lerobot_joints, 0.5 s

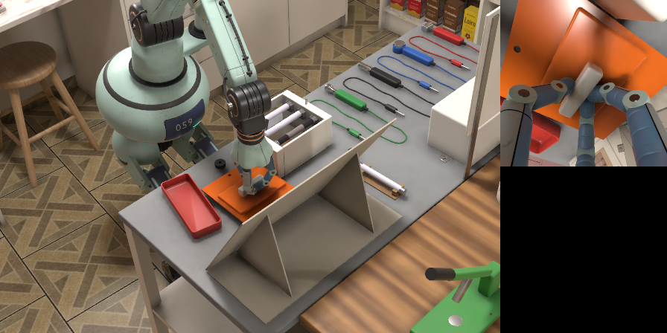R joints 16 26 92 3 52 -17, 485 -143 45, -3 -1 -100, 100 -1 -3, 11, tips 0 -19 146, 6 9 142, -6 9 142. Torso joints 144. Base. Camera 1427 -918 1218, -57 47 -67, 68 73 -7
{"j1.pos": 15.7, "j2.pos": 25.9, "j3.pos": 92.3, "j4.pos": 2.8, "j5.pos": 52.2, "j6.pos": -16.8, "grip.pos": 8, "thumb_x.pos": 0.0, "thumb_y.pos": -19.3, "thumb_z.pos": 146.2, "index_x.pos": 5.6, "index_y.pos": 8.7, "index_z.pos": 142.4, "middle_x.pos": -6.5, "middle_y.pos": 8.6, "middle_z.pos": 142.3, "t1.pos": 143.9, "forward.pos": 0.0, "left.pos": 0.0, "turn_left.pos": 0.0}

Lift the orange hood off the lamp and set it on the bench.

{"j1.pos": 15.7, "j2.pos": 27.0, "j3.pos": 92.7, "j4.pos": 2.8, "j5.pos": 50.7, "j6.pos": -16.8, "grip.pos": 0, "thumb_x.pos": 0.0, "thumb_y.pos": 4.5, "thumb_z.pos": 133.6, "index_x.pos": -9.3, "index_y.pos": -9.1, "index_z.pos": 128.5, "middle_x.pos": 8.1, "middle_y.pos": -6.6, "middle_z.pos": 129.3, "t1.pos": 143.9, "forward.pos": -0.2, "left.pos": -0.2, "turn_left.pos": 0.0}
